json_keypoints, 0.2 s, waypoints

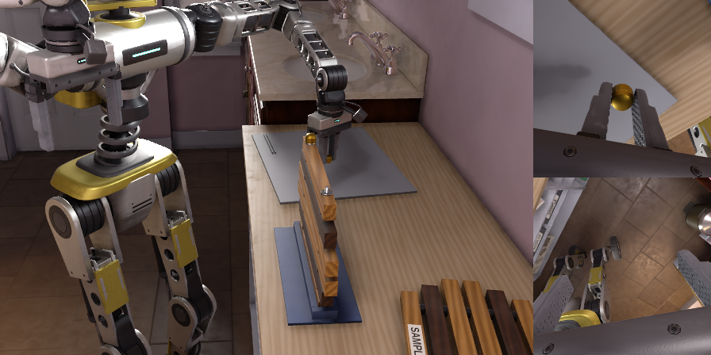R 336 -322 437, 0 0 -100, 0 -100 0, 110. L 310 401 122, 0 0 -100, -21 -98 0, 22. Base. Camera 1054 -799 778, -55 70 -46, 78 62 1
{"right": {"points": [335.7, -321.9, 557.3, 335.7, -256.7, 437.4, 335.7, -386.7, 437.3]}, "left": {"points": [310.7, 400.9, 241.8, 305.7, 380.4, 121.8, 314.6, 421.4, 121.8]}, "base": [0.0, 0.0, 0.000]}

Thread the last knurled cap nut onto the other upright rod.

{"left": {"points": [331.0, 388.1, 268.8, 329.6, 370.0, 148.8, 331.3, 406.0, 148.8]}, "base": [-0.1, 0.0, 0.000]}
